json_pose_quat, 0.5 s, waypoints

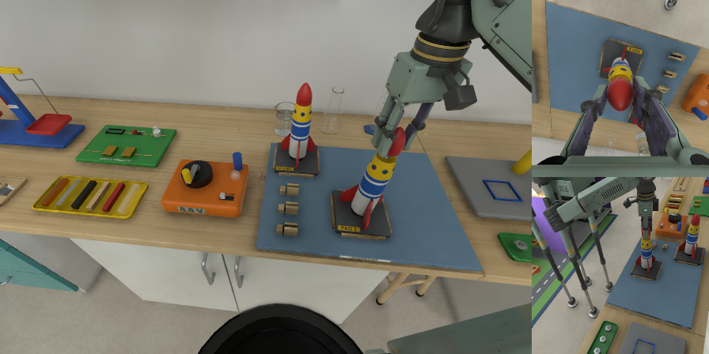R 616 -169 250, 0 0 -100, -28 96 0, 36. Base. Camera 234 11 538, 67 10 -74, 14 -99 0
{"arm": {"position": [0.616, -0.169, 0.250], "rotation": [0.002, 0.139, -0.990, -0.001], "gripper": 0.036}, "base": [0.000, 0.000, 0.000]}

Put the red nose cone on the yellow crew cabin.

{"arm": {"position": [0.616, -0.169, 0.236], "gripper": 0.029}}
